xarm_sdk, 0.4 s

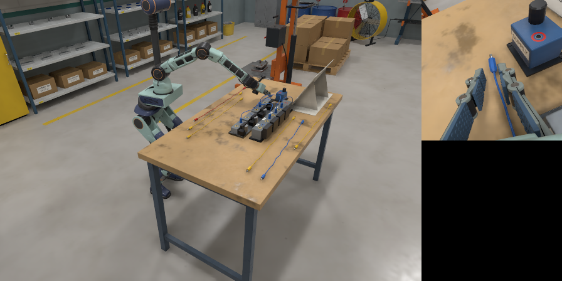R 716 325 46, 30 76 -58, 93 -37 -1, 24. Base. Camera 1185 -1739 944, -35 77 -53, 92 40 -2
arm.set_servo_cartesian([715.9, 324.7, 46.1, -179.3, -54.4, 67.6])
arm.set_gripper_position(148)
base.move(0.0, 0.0, 0.0)

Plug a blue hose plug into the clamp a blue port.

arm.set_servo_cartesian([728.1, 353.9, 31.9, -180.3, -54.4, 67.1])
